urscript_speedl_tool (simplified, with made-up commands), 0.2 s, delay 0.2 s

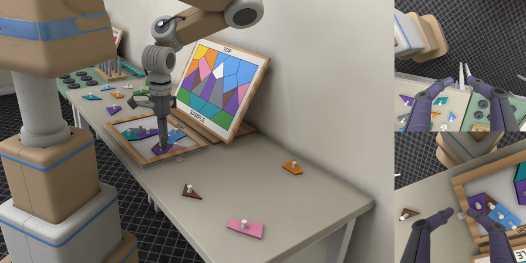R -87 461 840, 2 100 0, -19 0 98, 24, tips 0 -20 146, 0 20 146. L -649 357 1248, 0 100 0, -74 0 67, 25, tips 0 21 146, 0 -21 146. Base. Camera 528, 1 45 89, 100 -2 0

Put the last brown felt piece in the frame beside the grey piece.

right: speedl(in_tool([-0.055, -0.216, 0.004, 0.00, 0.03, -0.03]), a=5)
right: rq_move(207)
right: set_thumb([0.000, 0.000, 0.000])
right: set_index([0.000, 0.000, 0.000])
left: speedl(in_tool([0.000, -0.003, -0.001, 0.00, 0.00, 0.00]), a=5)
left: rq_move(205)
left: set_thumb([0.000, 0.000, 0.000])
left: set_index([0.000, 0.000, 0.000])
set_base([0.000, 0.000, 0.00])
